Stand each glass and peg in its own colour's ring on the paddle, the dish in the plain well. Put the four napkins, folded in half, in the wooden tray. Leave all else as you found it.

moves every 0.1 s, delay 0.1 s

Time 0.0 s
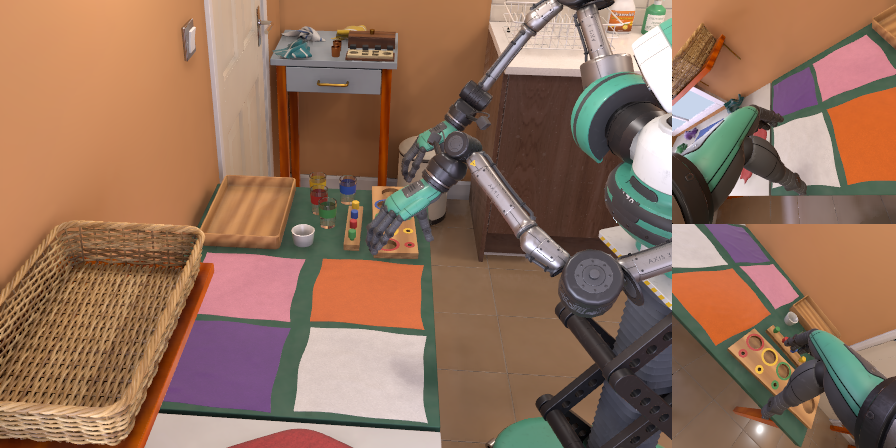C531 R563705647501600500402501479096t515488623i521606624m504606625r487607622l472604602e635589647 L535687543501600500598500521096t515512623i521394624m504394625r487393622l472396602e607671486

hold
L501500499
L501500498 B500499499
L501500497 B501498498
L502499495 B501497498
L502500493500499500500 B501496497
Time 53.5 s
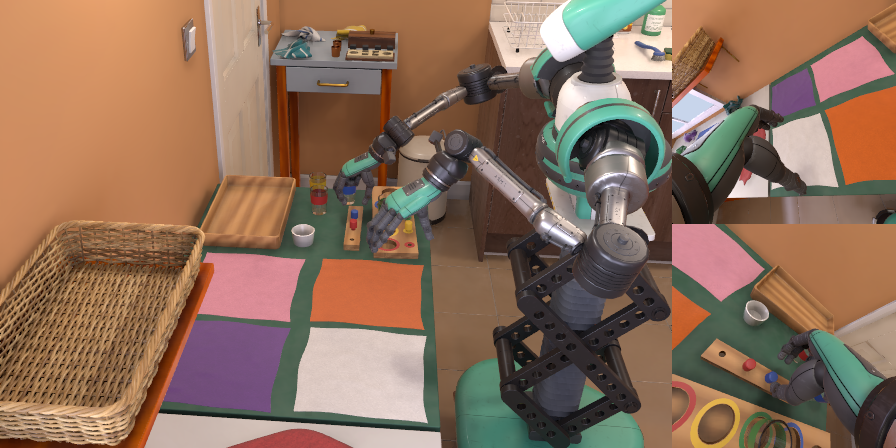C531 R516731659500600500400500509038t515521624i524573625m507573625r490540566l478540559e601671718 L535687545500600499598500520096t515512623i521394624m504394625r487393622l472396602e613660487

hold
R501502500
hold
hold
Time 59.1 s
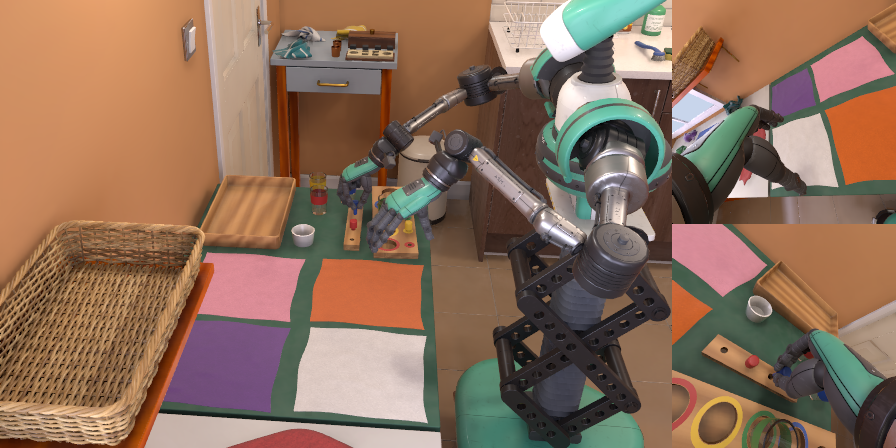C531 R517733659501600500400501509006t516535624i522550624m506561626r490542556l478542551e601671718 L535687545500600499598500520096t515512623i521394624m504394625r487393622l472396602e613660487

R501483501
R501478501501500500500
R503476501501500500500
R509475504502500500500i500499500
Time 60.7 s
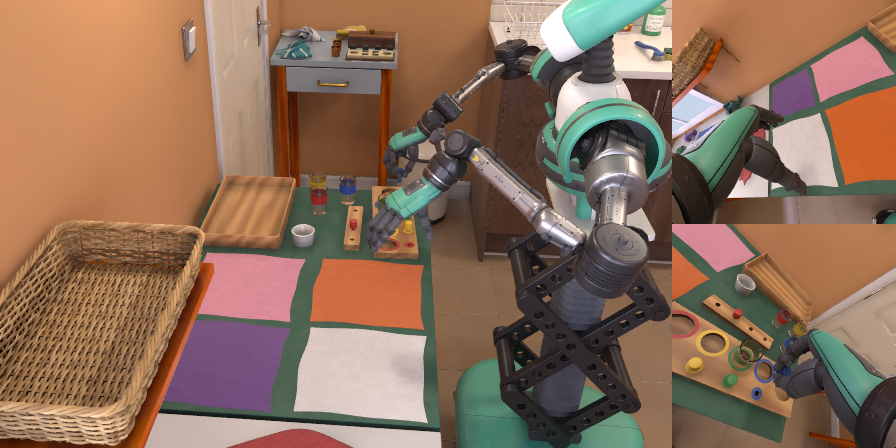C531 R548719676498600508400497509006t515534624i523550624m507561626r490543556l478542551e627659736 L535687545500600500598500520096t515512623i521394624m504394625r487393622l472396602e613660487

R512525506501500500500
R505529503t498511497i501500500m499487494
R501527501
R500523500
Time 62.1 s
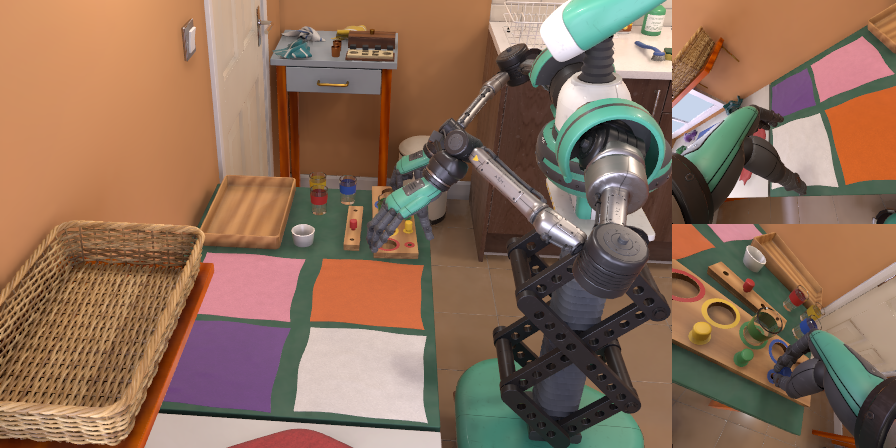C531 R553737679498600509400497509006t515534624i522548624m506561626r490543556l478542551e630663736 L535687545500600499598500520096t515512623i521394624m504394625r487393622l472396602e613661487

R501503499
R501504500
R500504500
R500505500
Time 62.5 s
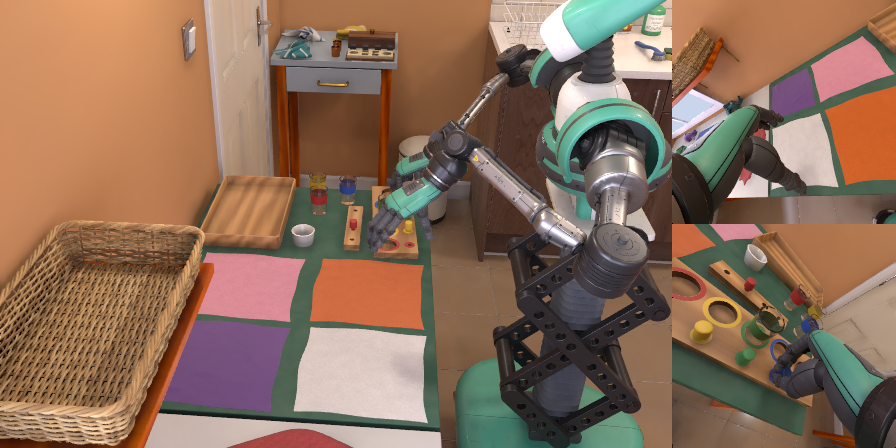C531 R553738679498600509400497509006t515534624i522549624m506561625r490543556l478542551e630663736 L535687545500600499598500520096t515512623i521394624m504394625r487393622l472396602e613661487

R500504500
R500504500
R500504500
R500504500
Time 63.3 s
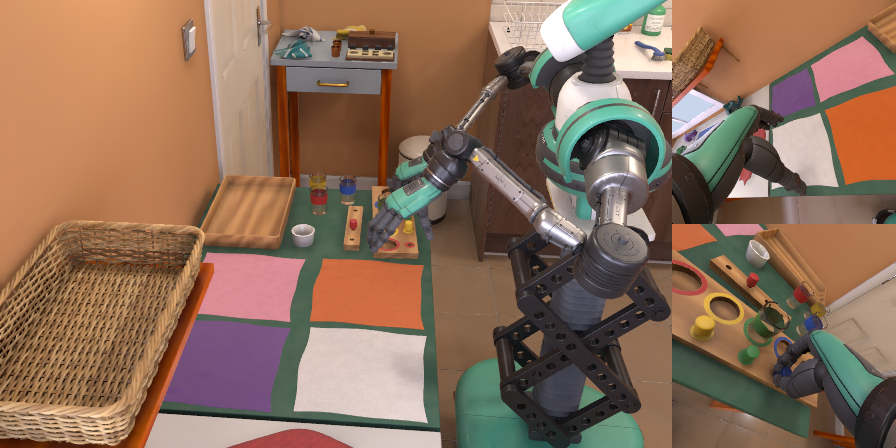C531 R553741679497600509400497509006t515534624i522548623m506560625r490543556l478542551e629664735 L535687545500600500598500520096t515512623i521394624m504394625r487393622l472396602e613661487

R501500500t498513496
hold
hold
Ri501500500m500489495
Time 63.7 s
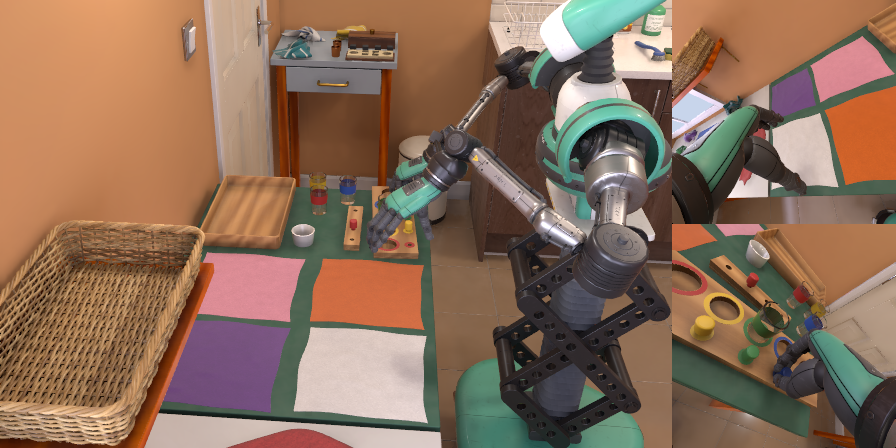C531 R553741679498600509400497509006t515534624i522548623m506561625r490543556l478542551e630665735 L535687545500600499598500520096t515512623i521394624m504394625r487393622l472396602e613661487

Rt498508497m500493497
Rt500502499i499500500m500498499
Rt500499500i500501500m499500500
Rt500498500i500502500m500501500
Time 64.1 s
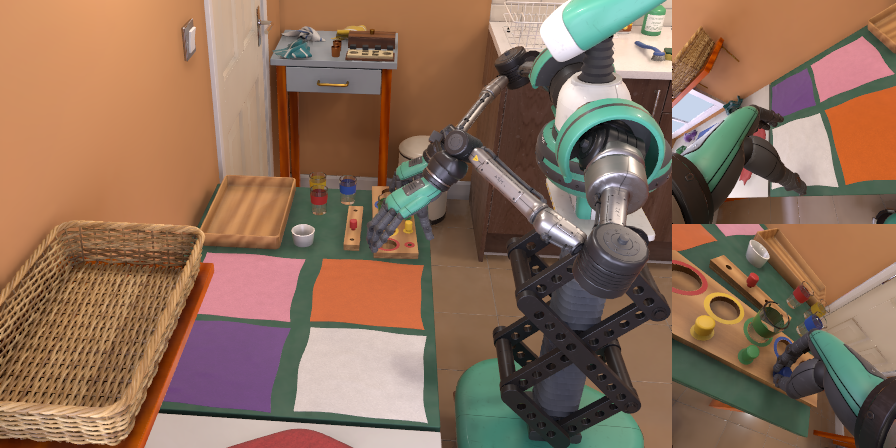C531 R553741679498600509400497509007t515533624i523548624m506561625r490543556l478542551e630665735 L535687545500600499598500520096t515512623i521394624m504394625r487393622l472396602e613661487

Rt500498500i500503500m500501500
Rt500498500i500503500m500502500
Rt500494500i500511501m500507500r500499502l500499501
Rt500489500i501518501m500512499r500500504l501497503
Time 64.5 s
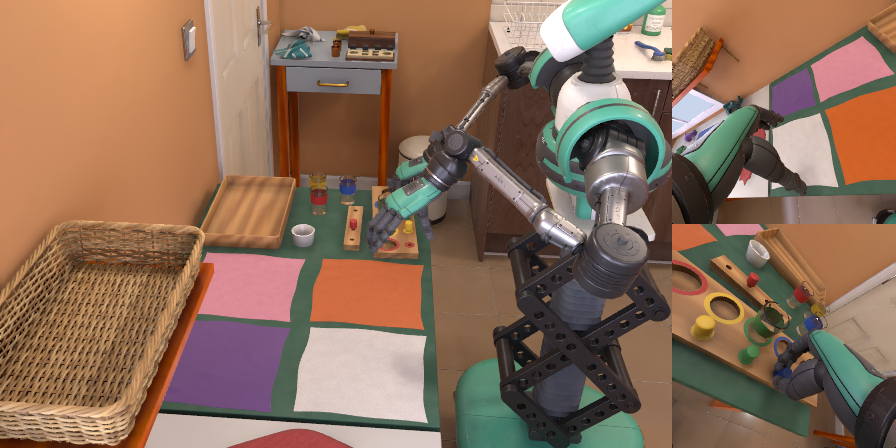C531 R553741679498600509400497509011t515531624i523551623m506563626r490543556l478542551e630665735 L535687545500600499598500520096t515512623i521394624m504394625r487393622l472396602e613661487

Ri501519502m500509500r500499505l500499504
Rt500494500m500504500r500499503l501499503
Rr501497504l501499506
Ri500502500r500498504
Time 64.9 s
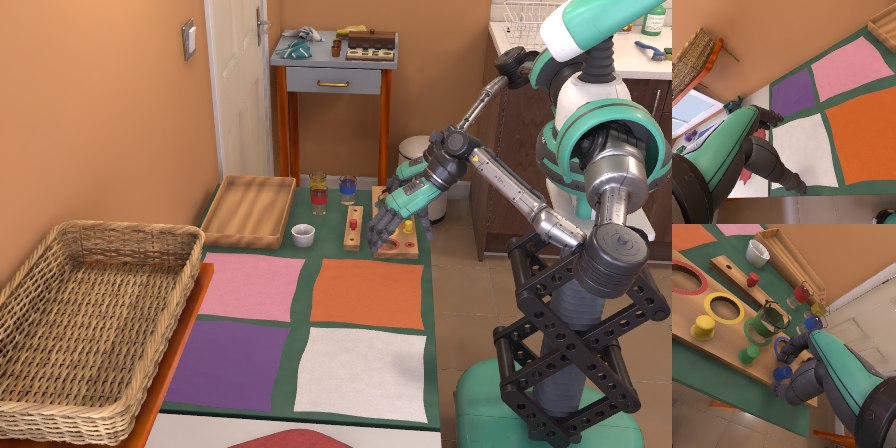C531 R553741679498600509400497509037t515521624i524571625m506574625r490542561l478540554e630665735 L535687545500600499598500520096t515512623i521394624m504394625r487393622l472396602e613661487

Rr500499504
hold
hold
R500495500r500500501
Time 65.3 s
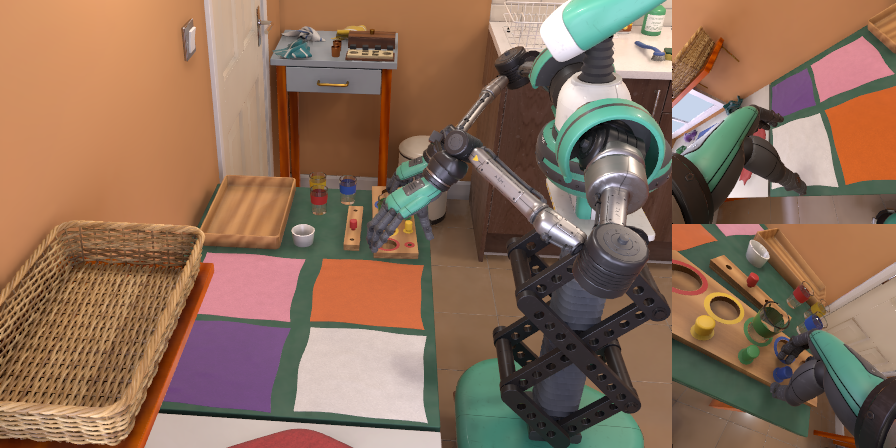C531 R553741679498600509400497509038t515520624i524573625m506573625r490540565l479539559e630665735 L535687545500600499598500520096t515512623i521394624m504394625r487393622l472396602e613661487

R500490500
R500484501
R500479501
R501473500
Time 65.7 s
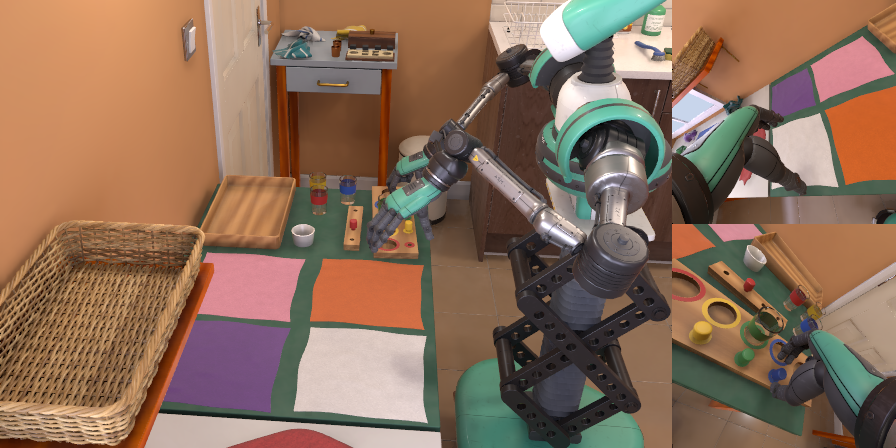C531 R553736679497600509400497509038t515520624i524573625m506573625r490540566l479539559e630663736 L535687545500600499598500520096t515512623i521394624m504394625r487393622l472396602e613661487

R499469498
R494469495499500499500
R487472489498500499500
R478481482498500499500
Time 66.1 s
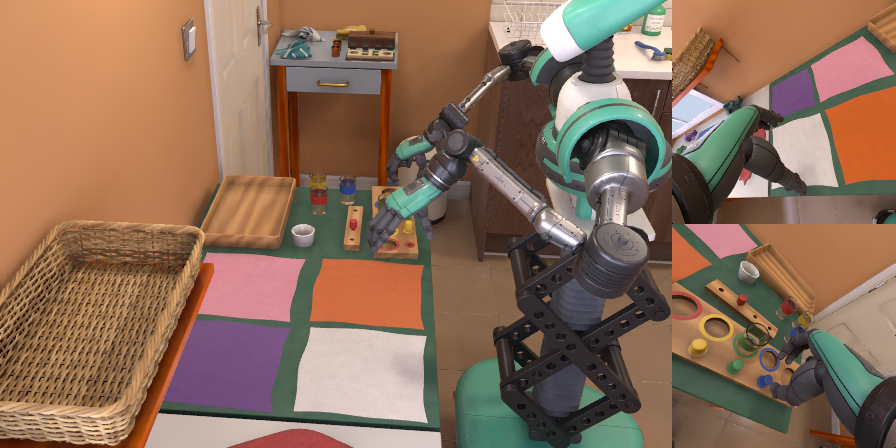C531 R551724677498600508400497509038t515520624i524573625m506573625r490540566l479539559e631660737 L535687545500600499598500520096t515512623i521394624m504394625r487393622l472396602e613661487

R472492478498500499500
R470498476498500499500
R470499475498500500500e466511483
R470499475498500500500e467509482
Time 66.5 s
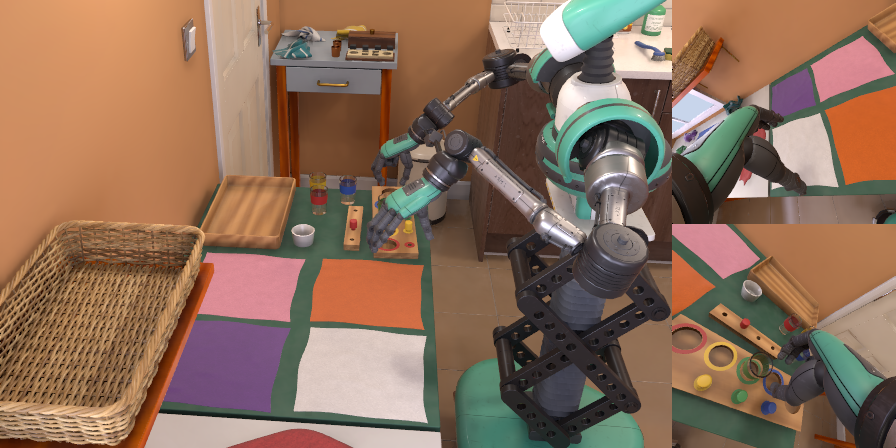C531 R540721668500600505400499509038t515520624i524573625m506573625r490540566l479539559e619664732 L535687545500600499598500520096t515512623i521394624m504394625r487393622l472396602e613661487

R470499476498500500500e469508481
R471500476498500500500
R471500475498500500500
R470501475498500500500
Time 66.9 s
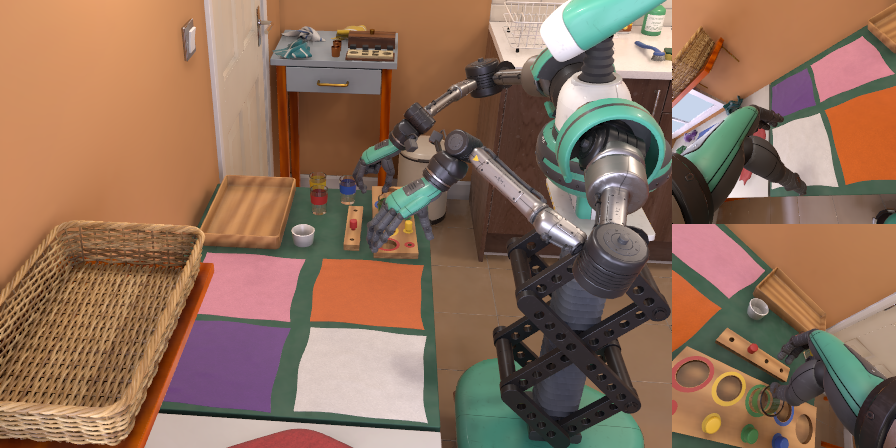C531 R527721658500600502400500509038t515520624i524573625m506573625r490540566l479539559e606668724 L535687545500600499598500520096t515512623i521394624m504394625r487393622l472396602e613660487

R471503477498500501500
R478512482
R485521488
R493525494
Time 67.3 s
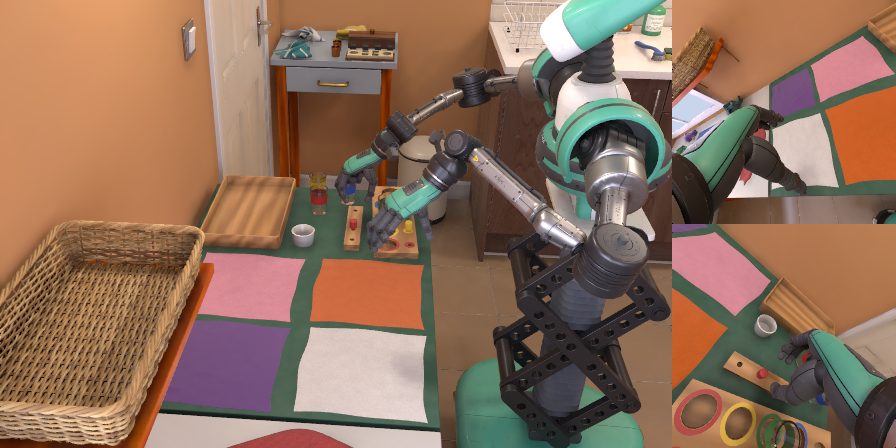C531 R517723649500600500400500509038t515520624i524573625m506573625r490540566l479539559e596671714 L535687545500600499598500520096t515512623i521394624m504394625r487393622l472396602e613660487

R498522498
R501518500e501504498
R500513501
R500506501
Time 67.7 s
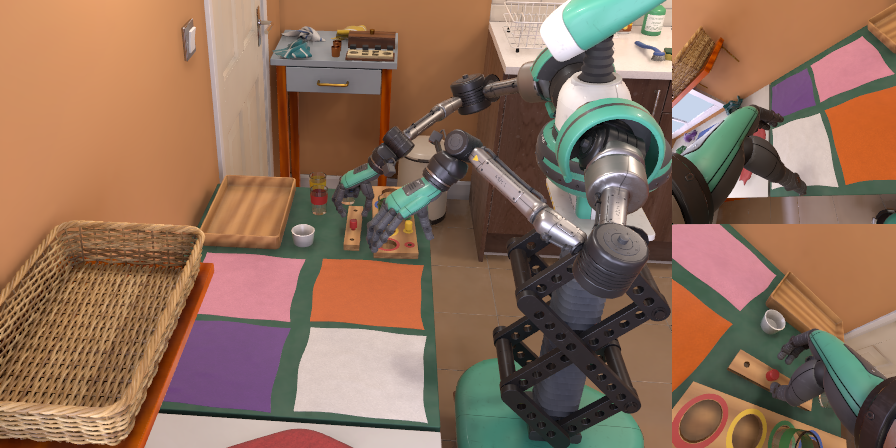C531 R516733648500600500400500509038t515520624i524573625m506573625r490540566l479539559e595675711 L535687545500600499598500520096t515512623i521394624m504394625r487393622l472396602e613660487

hold
hold
hold
R500502500
R500505500
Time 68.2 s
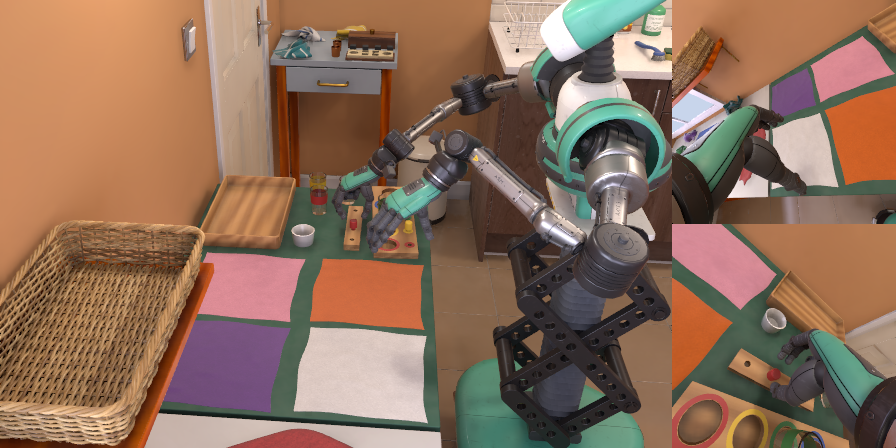C531 R516734648500600500400500509038t515520624i524573625m506573625r490540566l479539559e595675711 L535687545500600499598500520096t515512623i521394624m504394625r487393622l472396602e613660487

R500508499
R501510499
R501511500
R500510500
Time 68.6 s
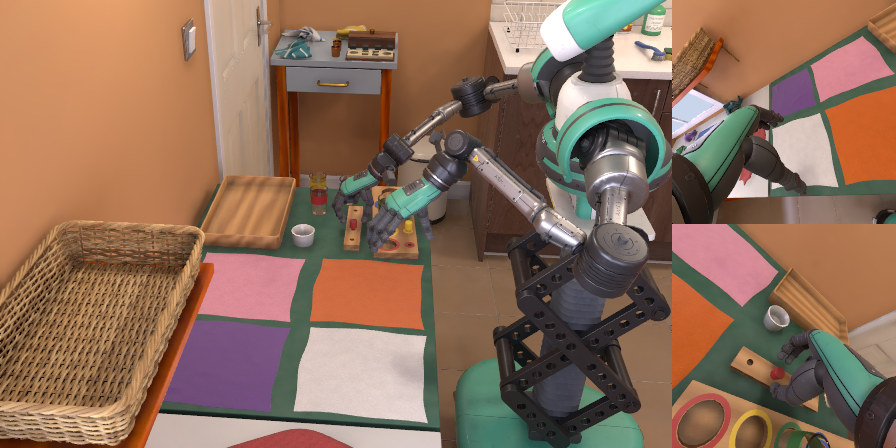C531 R516738647500600500400500509038t515520624i524573625m506573625r490540566l479539559e596676710 L535687545500600499598500520096t515512623i521394624m504394625r487393622l472396602e613660487

R500508500
R500506500
R500504500500501499500
hold
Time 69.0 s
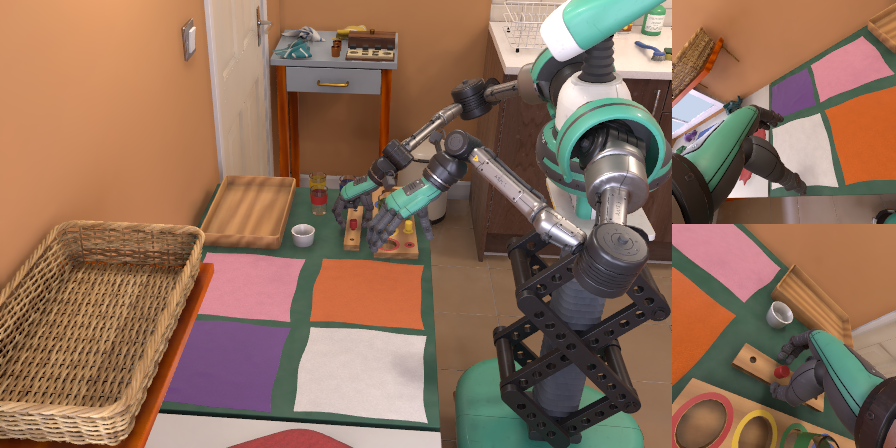C531 R516741648500600500400500509038t515520624i524573625m506573625r490540566l479539559e596678710 L535687545500600499598500520096t515512623i521394624m504394625r487393622l472396602e613660487

R500500500500500500500
hold
Rt500502500i500497500m500497500
Rt500505500i500495500m500495500
Ri500495500
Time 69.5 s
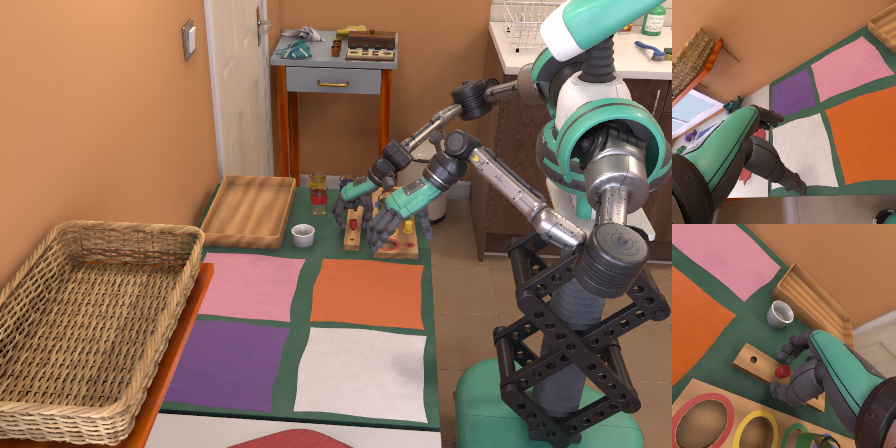C531 R516741647500600500400500510037t515520624i524572625m506573625r490540566l479539559e596678709 L535687545500600499598500520096t515512623i521394624m504394625r487393622l472396602e613660487

Rt500504500i500495500m500495500
Rt500504500i500495500m500495500
Ri500495500m500495500
Rt500504500i500495500m501495500
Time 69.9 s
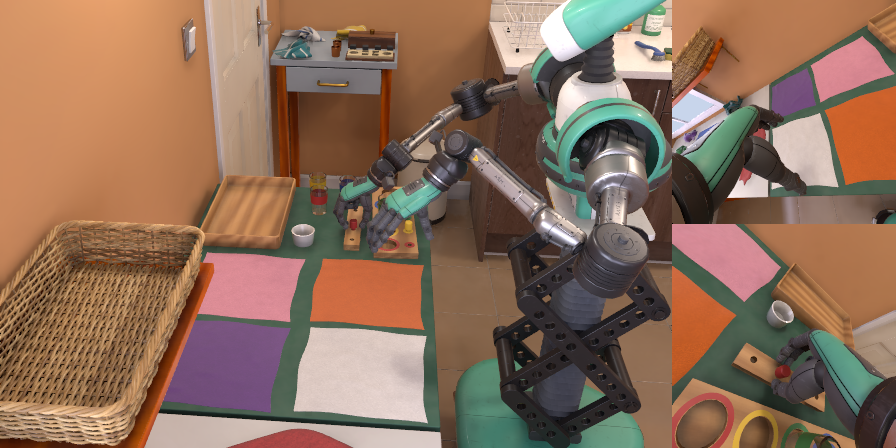C531 R516741647500600500400500510025t515526624i524566625m506566625r490540566l479539559e596678709 L535687545500600500598500520096t515512623i521394624m504394625r487393622l472396602e613660487

Rt500504500i500495500m501495500
Rt500504500i500495500m500495500
Rt500504500i500494500m500495500
Rt500499500i500494500m500500499
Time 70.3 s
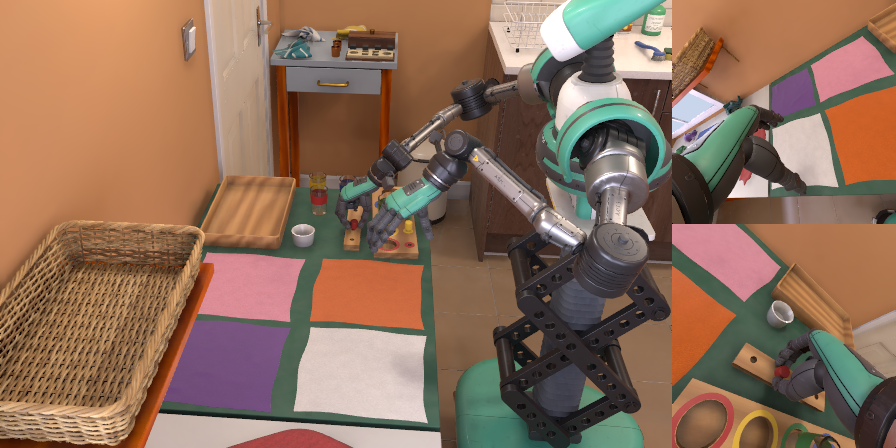C531 R516741647500600500400500510016t515530624i524560626m507561626r490540566l479539559e596678709 L535687545500600499598500520096t515512623i521394624m504394625r487393622l472396602e613660487

Ri500494500m500500499
Rt500504499i500498499m500497499
Rt501511498i499498499m499494499r500501499l500501499
Rt501514497i499498498m499493498r500500497l501500497
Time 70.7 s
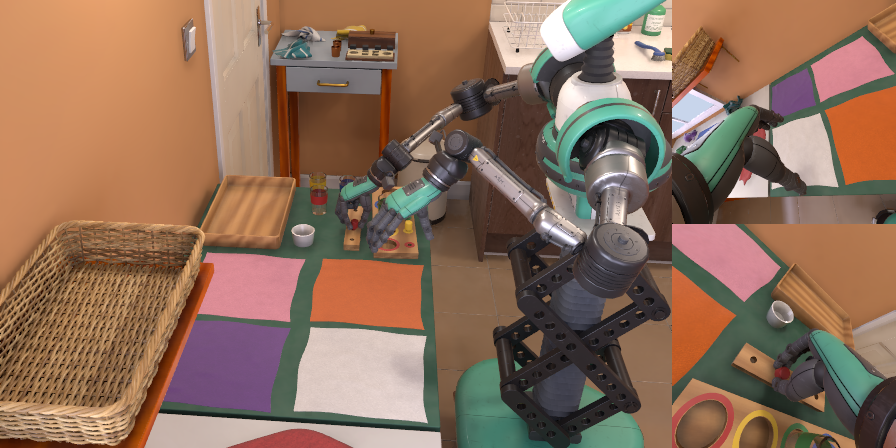C531 R516741647500600500400500510014t515529624i524554626m507560625r490540566l479539559e596678709 L535687545500600499598500520096t515512623i521394624m504394625r487393622l472396602e613660487

Rt501512497
Ri499496498m500492496r500500497l501500497
Rt500510497m500491496r500500497l501500497
Ri499497499
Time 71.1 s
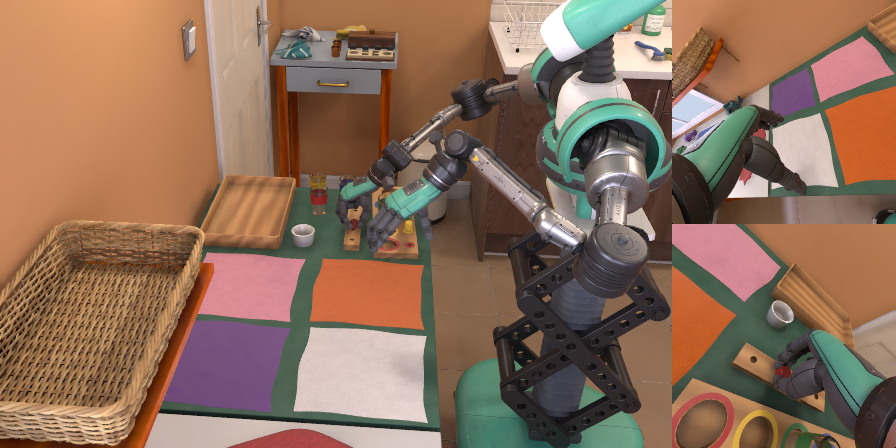C531 R516741647500600500400500510010t516532624i524554625m506560626r490540563l479539556e596678709 L535687545500600499598500520096t515512623i521394624m504394625r487393622l472396602e613660487

R500499500r500500497l500500498
R500497500
R500494500r500501497l500501498
R500491500
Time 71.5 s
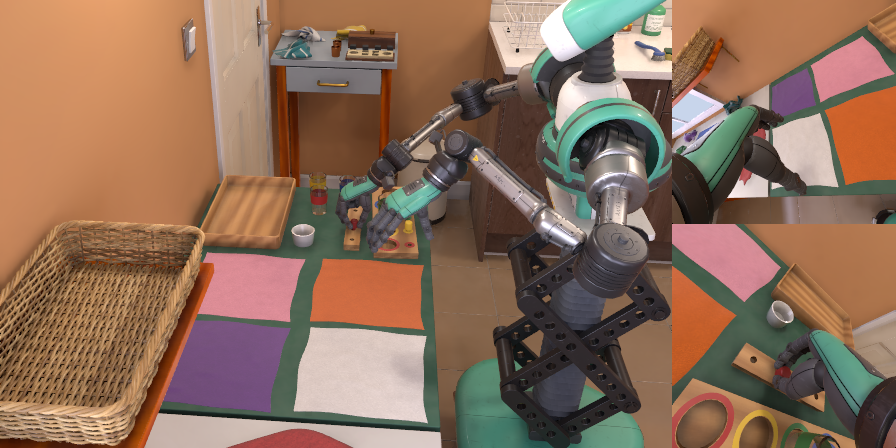C531 R516741647500600500400500510010t516532624i523554625m506560626r490540559l479539554e596678709 L535687545500600499598500520096t515512623i521394624m504394625r487393622l472396602e613660487

R500490500
R500489500t499510497r500501499l500501499
R501489500
R501491500
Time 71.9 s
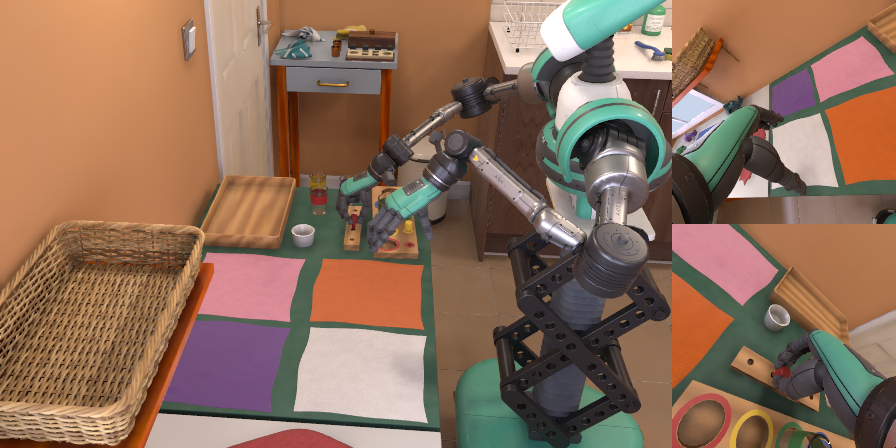C531 R516737647500600500400500510010t516532624i523554625m506560626r490541558l479540552e596677710 L535687545500600499598500520096t515512623i521394624m504394625r487393622l472396602e613660487

R500493500i500498499r499501499l500501499
hold
R500498500
hold
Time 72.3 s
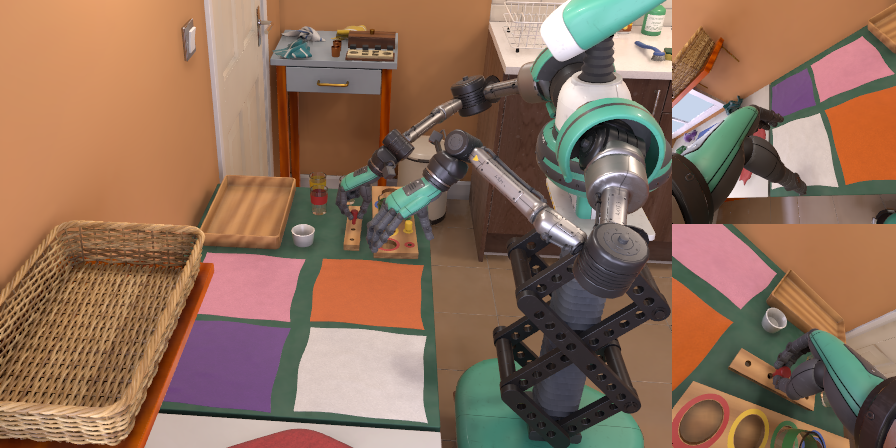C531 R516734647500600500400500510010t515532624i524554625m506560626r490542557l478542551e596676711 L535687545500600499598500520096t515512623i521394624m504394625r487393622l472396602e613660487

hold
R502496499
R505492497
R510489495e500494504
R515489493
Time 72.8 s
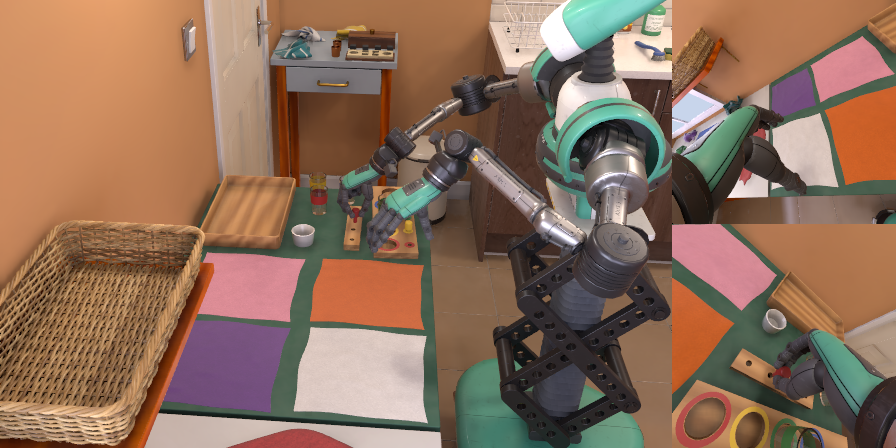C531 R517732647500600500400500510010t515532624i524554624m506560626r490542556l478542551e596676711 L535687545501600499598500520096t515512623i521394624m504394625r487393622l472396602e613660487

R520492489501500499500i499499500m500490495r500501499
R525496486
R528499485501500499500
R528500485501500499500
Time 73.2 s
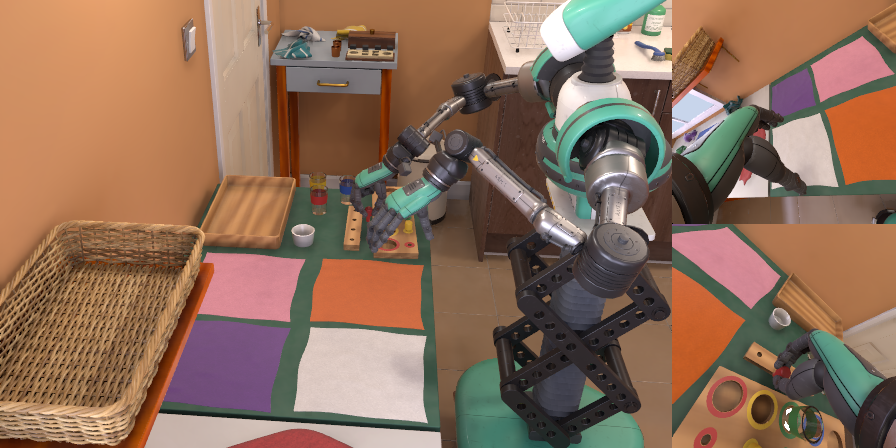C531 R526729642501600501400501510011t515531624i523554625m507560626r490543556l478542551e596675712 L535687545501600500598500520096t515512623i521394624m504394625r487393622l472396602e613660487

R528500484502500499500
R528500484e498503497
R528500484501500499500
R528501485t500512496i500498499m499489495
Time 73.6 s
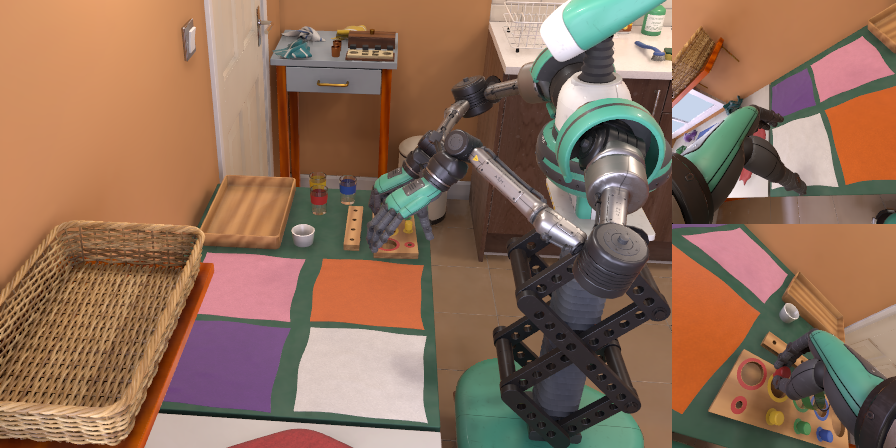C531 R538729636501600503400501510011t515531624i523554625m507560626r490543556l478542551e597677711 L535687545501600500598500520096t515512623i521394624m504394625r487393622l472396602e613660487

R528503485501500499500
R526505486501499499500i500498500
R520510489
R512515493
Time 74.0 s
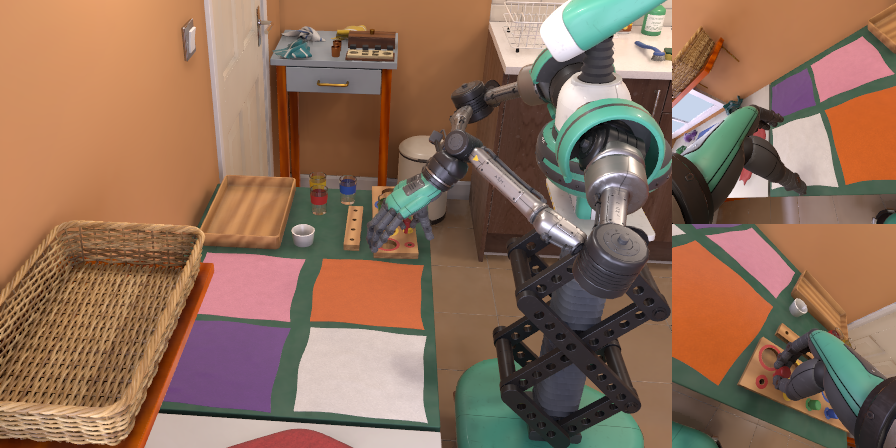C531 R549731630502600504400502509010t515532624i524554625m506560626r490543556l478542551e596680709 L535687545500600499598500520096t515512623i521394624m504394625r487393622l472396602e613661487

R505515497
R501512499
R500506500
hold
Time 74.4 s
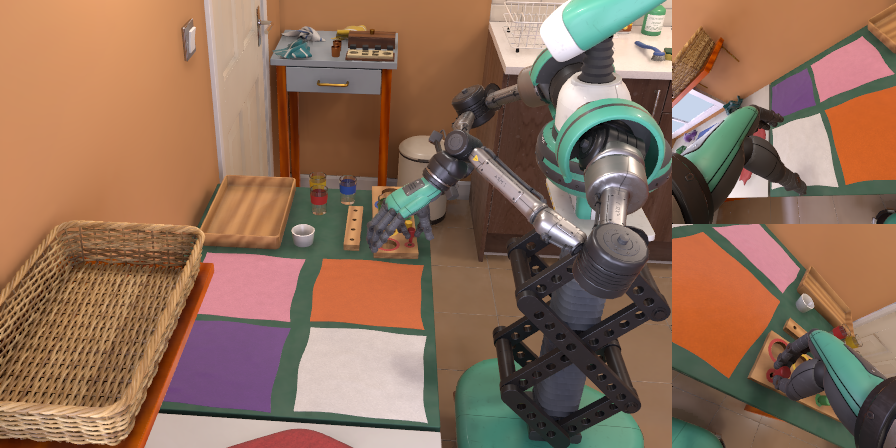C531 R551736628503600504400502509010t515532624i524554625m506560626r490543556l478542551e597683708 L535687545500600499598500520096t515512623i521394624m504394625r487393622l472396602e613661487

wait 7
R500501500
hold
R500502500e498498500
R500503500e498498499
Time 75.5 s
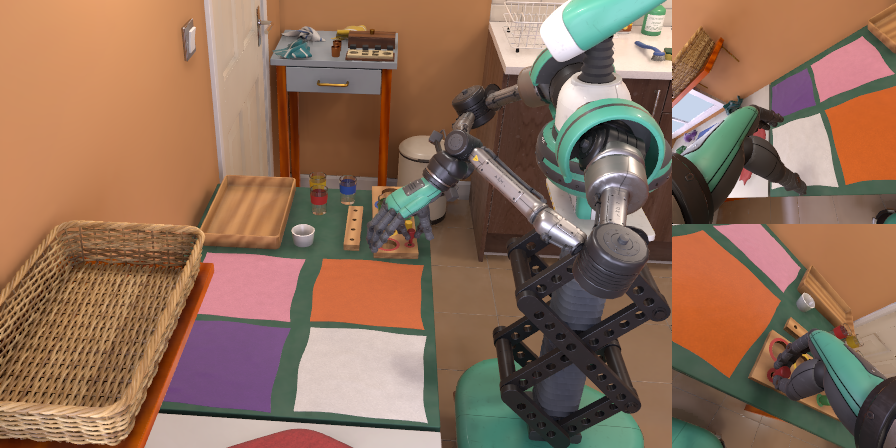C531 R551737629503600504400502509010t515532624i524554625m506560626r490543556l478542551e598683708 L535687545500600499598500520096t515512623i521394624m504394625r487393622l472396602e613661487

R500504500
R500503500
R500504500
R500504500
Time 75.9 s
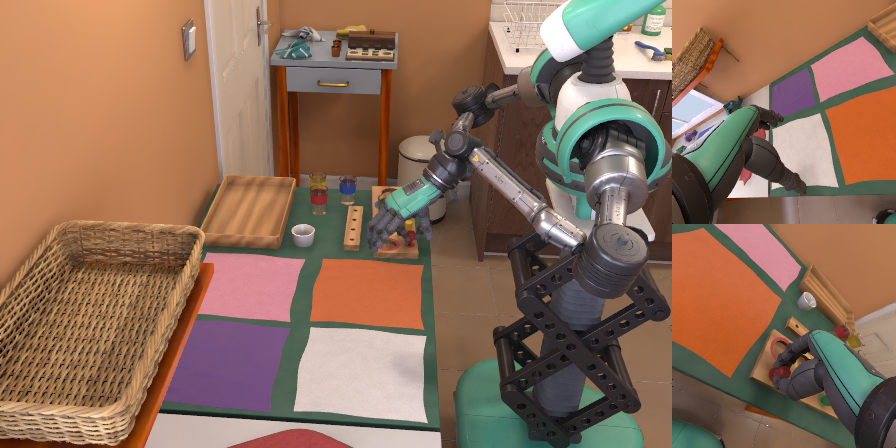C531 R551738628503600504400502509010t515532624i524554625m506560626r490543556l478542551e597683708 L535687545500600499598500520096t515512623i521394624m504394625r487393622l472396602e613661487

R501504500
R501504500
R501504500
R500504500
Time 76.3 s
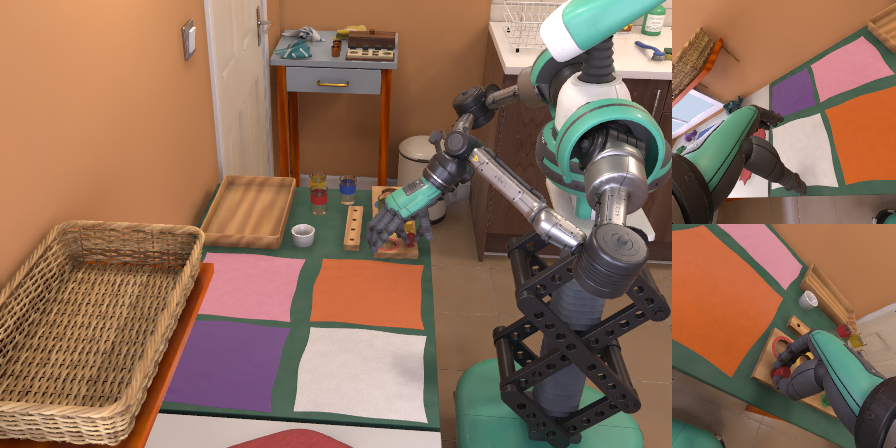C531 R551740628503600504400502509010t515532624i524554625m506560626r490543556l478542551e598683707 L535687545500600499598500520096t515512623i521394624m504394625r487393622l472396602e613661487

R500503500
R501502500t499512497m499488494
hold
Rt499513497
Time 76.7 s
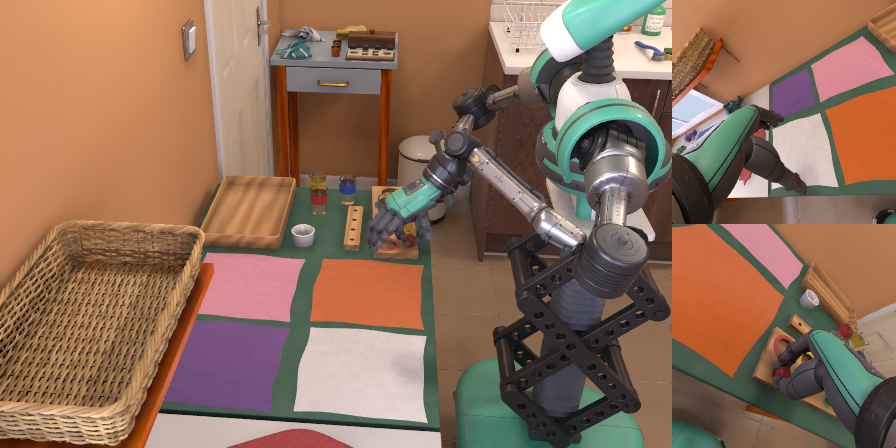C531 R551741628502600504400502509010t515532624i524554625m506560625r490543556l478542551e598684707 L535687545500600499598500520096t515512623i521394624m504394625r487393622l472396602e613661487

R500500500i499498499
hold
Rt500514496
hold
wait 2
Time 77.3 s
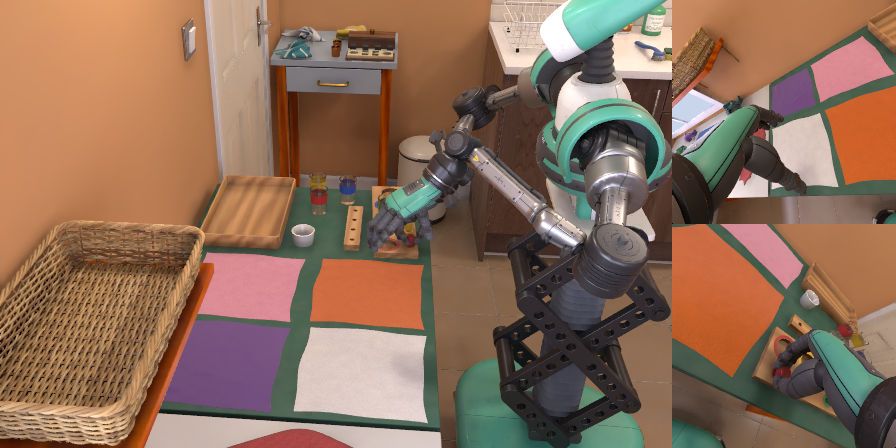C531 R551741628503600504400502509010t515532624i523554625m506560625r490543556l478542551e598684707 L535687545500600500598500520096t515512623i521394624m504394625r487393622l472396602e613661487

Rt500508498i500499500m500492497
Rt500501500i500499500m500499500
Rt500499500i500501500m500501500
R501500501t500499500i500502500m500501500
Rt500498500i500503500m500502500
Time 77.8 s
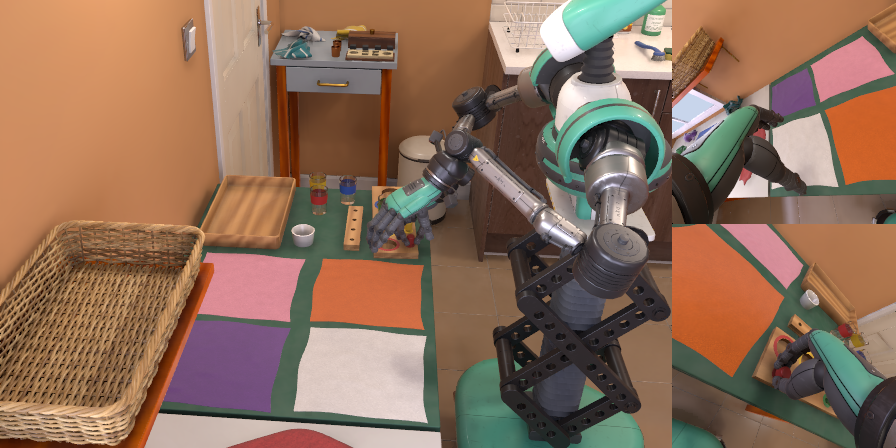C531 R551741628503600504400502509013t515530625i523554625m506561626r490543556l478542551e598684707 L535687545500600500598500520096t515512623i521394624m504394625r487393622l472396602e613661487

R500500500t500497500i500503500m500502500
Rt500493500i500511500m500507499r500499502l500499502
Rt500492499i500514500m500509499r500499504l500499503
Rt500495500i500512500r500497505l501497504
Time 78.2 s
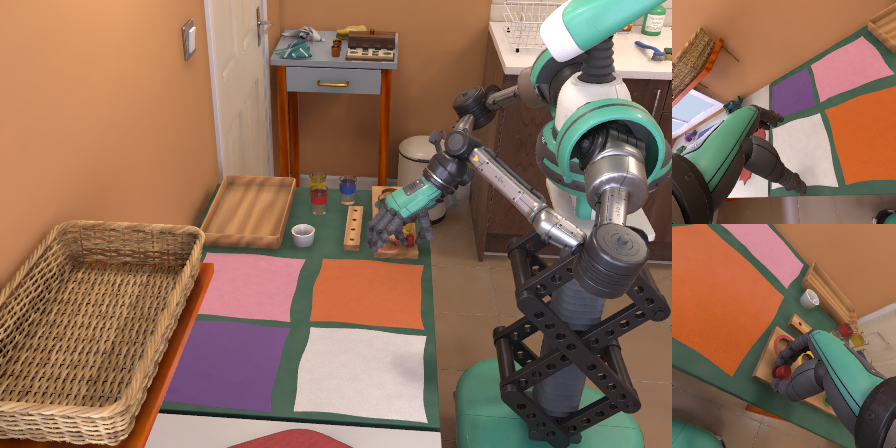C531 R551741629503600504400502509024t515525625i523562625m506566625r490542557l478541552e598684707 L535687545500600499598500520096t515512623i521394624m504394625r487393622l472396602e613661487

Rt500498500r500499506l501499505
hold
Rr500500504l500500503
Rr500500502
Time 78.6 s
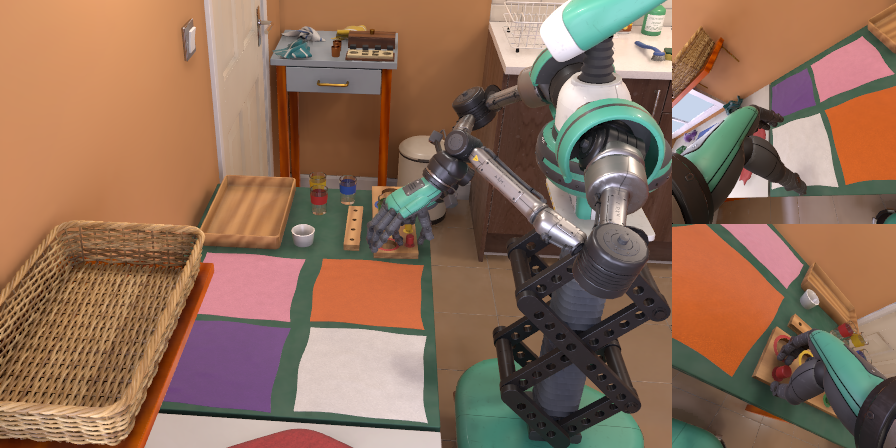C531 R551741629503600504400502509034t515522625i524571625m506572625r490541563l479540557e598684707 L535687545500600499598500520096t515512623i521394624m504394625r487393622l472396602e613661487

Rr500500502l500500502
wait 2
R500496500t500496500i500505500m500504500
R500491500t500490500i500510500m500510500
R500486500t500485500i500515500m500515500
